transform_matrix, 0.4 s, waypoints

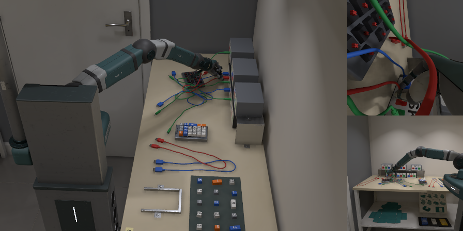R 661 -567 36, 3 -67 -74, 99 -6 9, 0, tips 16 37 125, 17 55 125, 6 43 74. Base. Camera -1204 -416 1184, 80 4 -60, 5 -100 0
matrix: 0.105 0.994 0.030 0.661 0.742 -0.058 -0.667 -0.567 -0.662 0.093 -0.744 0.036; gripper: 0.000; thumb: 0.016 0.037 0.125; index: 0.017 0.055 0.125; middle: 0.006 0.043 0.074
base: 0.000 0.000 0.000

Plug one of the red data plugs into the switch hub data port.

matrix: 0.111 0.993 0.037 0.661 0.737 -0.057 -0.673 -0.569 -0.667 0.102 -0.738 0.036; gripper: 0.015; thumb: 0.013 0.026 0.123; index: 0.012 0.071 0.124; middle: 0.006 0.043 0.075
base: 0.000 0.000 -0.005
